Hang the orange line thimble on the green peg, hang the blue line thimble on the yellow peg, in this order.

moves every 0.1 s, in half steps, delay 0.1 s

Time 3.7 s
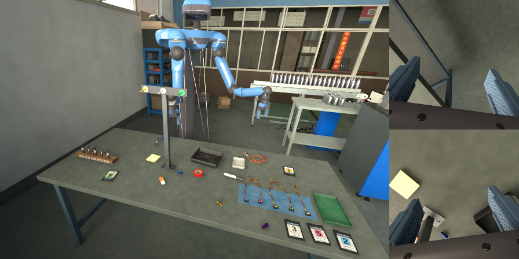C526 R461649565500600500583500556094e466616641 L652649621500600500583500556094e593601674

hold
B501502500
B505508499
B510515498
B514523498
B518530498
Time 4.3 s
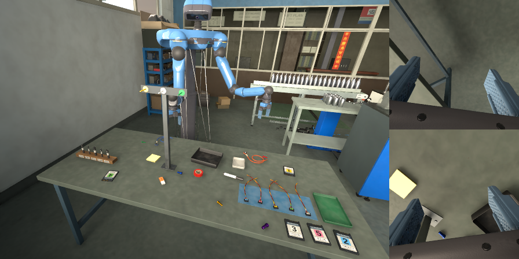C526 R467649566501600500583500555094e473616642 L658648621501600500583500555094e600601674

B523536497
B527541496
B529547495
B532551495
B534553495
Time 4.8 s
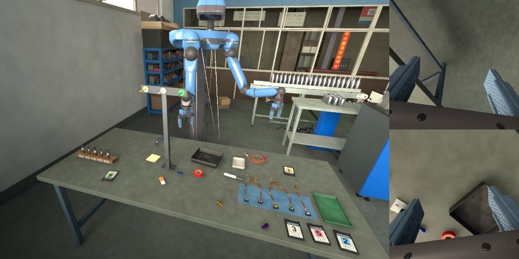C526 R494649567500600500584500554094e500616643 L685648619500600500584500554094e628601673

B535556495
B536558494
B536558494
B536557494
B535555495
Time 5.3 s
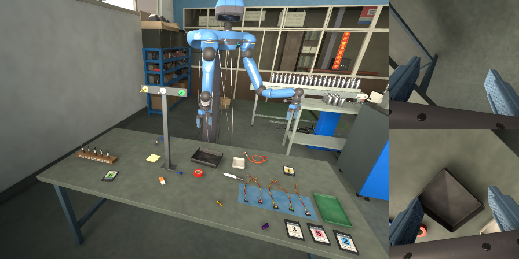C526 R529649568500600500585500552094e537616644 L722649616500600500585500552094e665601671

B533552495
B530548495
B528544496
B524539497
B520532497
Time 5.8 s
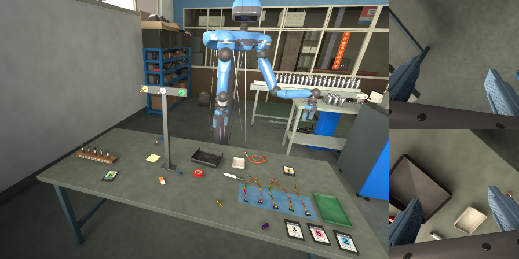C526 R558649568500600500586500551094e566616644 L751649613500600500586500551094e695601669

B516525497
B512519498
B507512499
hold
hold
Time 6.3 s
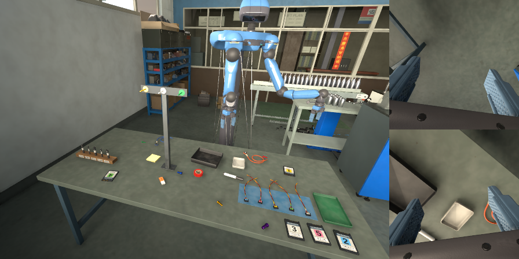C526 R568649568500600500587500550094e576616644 L761649612500600500587500550094e705601668

R497502501500500500460
R517508497500504500460
R540516491500510500460
R561526486500514500500
R575534484500518500500
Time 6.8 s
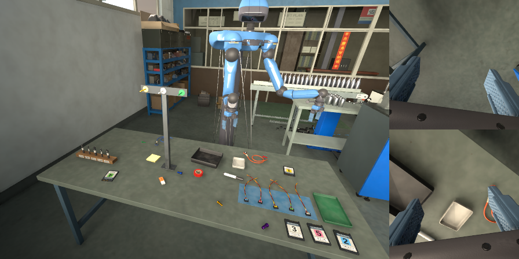C526 R575652566500600500590500544081e577615643 L760649612500600500587500550094e705601668

R583542482500520500470
R586548481499522497500
R583556482499522497500
R579562482499522497500
R565570486498520499500
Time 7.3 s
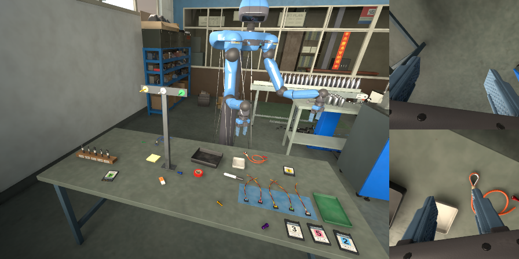C526 R597667561500600500597500525051e580615639 L760649612500600500587500550094e705601668

R548572489498520499500
R532564494499516497500
R520550496499512497500
R508528497
hold
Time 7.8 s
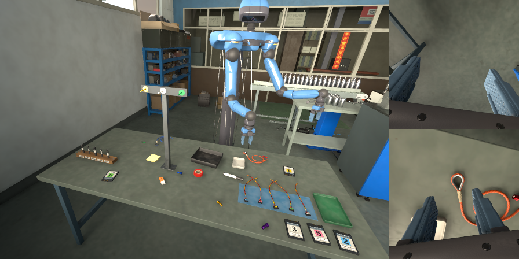C526 R606682559500600500599500512051e582614635 L761649612500600500587500550094e705601668

hold
hold
R503512490500502500481
R505528480
R508540471500504500500
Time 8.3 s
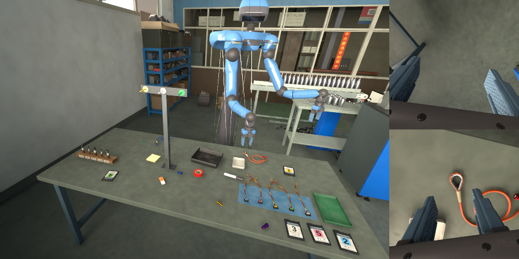C526 R606685557500600500599500512051e582614633 L761649612500600500586500550094e705601668

R508546466500504500500
R508548471499504502500
R506546479
R505540487
R502536492
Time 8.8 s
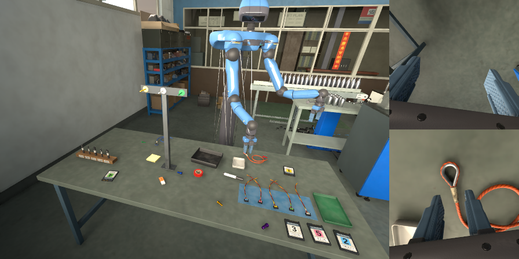C526 R608698550500600500600500509032e586611622 L761649612500600500587500550094e705601668

R499530497
R500520500
R499510502
hold
R500500500
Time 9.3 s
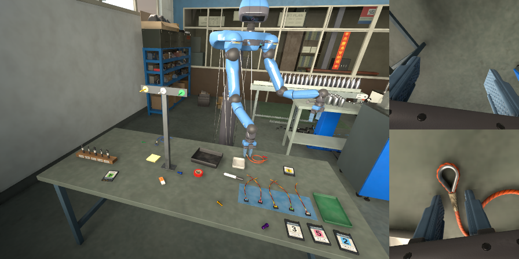C526 R608703550500600500600500509032e587610619 L761649612500600500587500550094e705601668

hold
R500500500500500500468
hold
R500498500
hold
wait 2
